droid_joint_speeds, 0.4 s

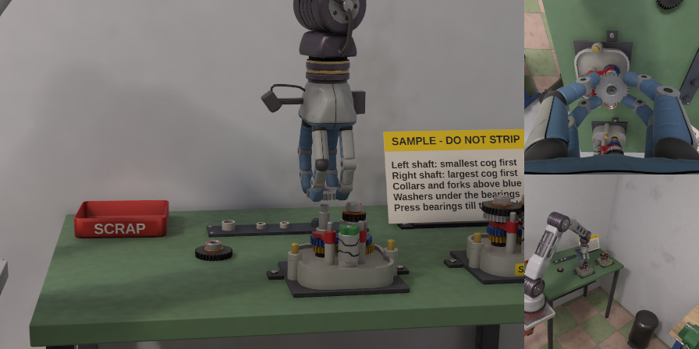R joints -19 30 97 0 52 -74, 835 184 130, 0 1 -100, -5 100 1, 29, tips 19 -22 146, 18 23 146, -18 22 146, -18 -22 146. Torso joints 375. Camera 581 -983 406, 14 97 -21, 99 -14 0

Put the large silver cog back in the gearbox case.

[0.00, 0.02, 0.02, 0.00, -0.04, 0.00, 0.89, 0.000, 0.000, 0.000, 0.000, 0.000, 0.000, 0.000, 0.000, 0.000, 0.000, 0.000, 0.000, 0.000]
